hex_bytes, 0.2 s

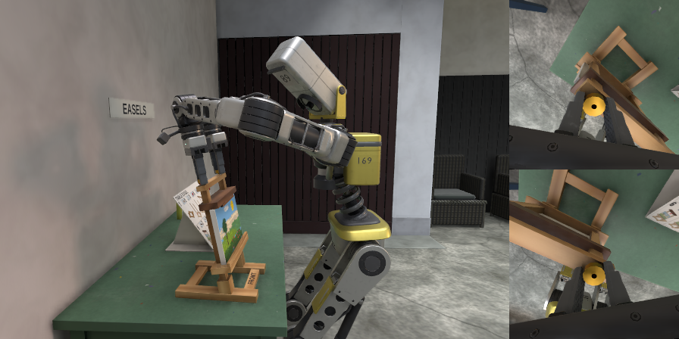R -120 161 1113, 18 98 -3, -49 12 86, 27. L -150 161 934, 18 98 -3, -34 9 94, 27. Base. Camera 1198, 0 14 99, 100 1 0

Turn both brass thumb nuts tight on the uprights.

8008008008027FEC9BCB98008008007FE7FECDBCBA800800800
